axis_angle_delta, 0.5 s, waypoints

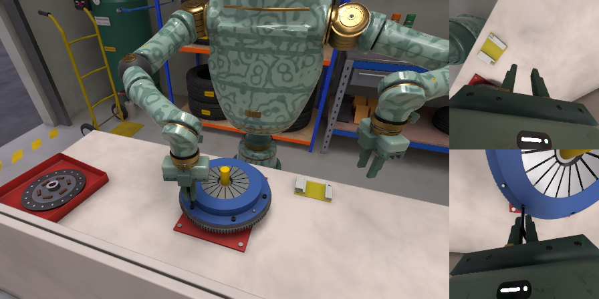R 512 -80 133, 1 -1 -100, -30 95 -1, 8. L 341 352 209, 0 0 -100, 87 49 0, 30. Base. Camera 922 168 642, -75 -27 -60, -33 94 -1

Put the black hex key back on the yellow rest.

right position: -0.1 0.2 0.6; rotation: -0.01 0.04 1.00 14.4; gripper: 0.0
left position: 0.0 0.0 0.0; rotation: -0.86 -0.47 0.20 0.2
base: 0.0 0.0 0.0
